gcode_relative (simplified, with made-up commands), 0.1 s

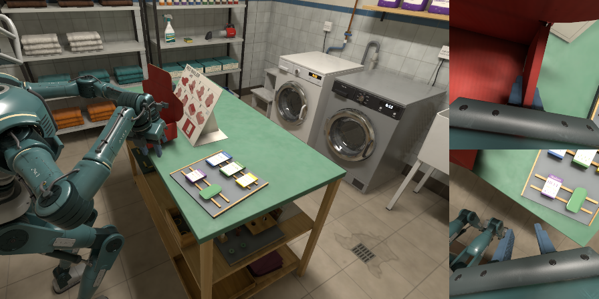R 356 -365 190, 24 14 -96, 56 -82 2, 40. L 536 -118 49, 30 -1 -95, 0 -100 1, 9. Base. Camera 43 -1034 697, 57 59 -57, 73 -68 4

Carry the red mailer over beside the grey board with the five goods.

T2 G91 G1 X0.0 Y0.0 Z0.0 A0.0 B0.0 C0.0 S0.0
M100 (base) 3.4 8.3 -2.1
